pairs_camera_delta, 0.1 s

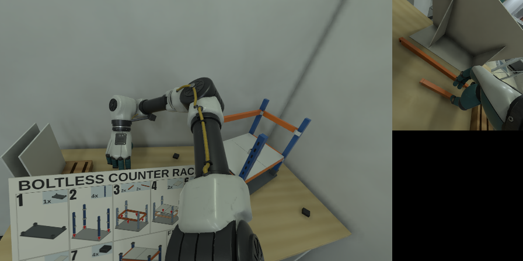R -258 136 584, -19 82 54, 23 57 -79, 23, tips 15 27 125, 24 66 125, 7 66 125, -10 40 66, -22 39 60. Base. Head -76 29. Camera 555, 19 -83 -53

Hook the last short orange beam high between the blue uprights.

position x=+4 y=+11 z=+6 rotation rx=-0.7 ry=-2.1 rz=-0.8 thumb thumb_x=+0 thumb_y=+0 thumb_z=+0 index index_x=+0 index_y=+0 index_z=+0 middle middle_x=+0 middle_y=+0 middle_z=+0 ring ring_x=+0 ring_y=+0 ring_z=+0 little little_x=+0 little_y=+1 little_z=-1 | base forward=+0 left=+0 turn_left=+0.0
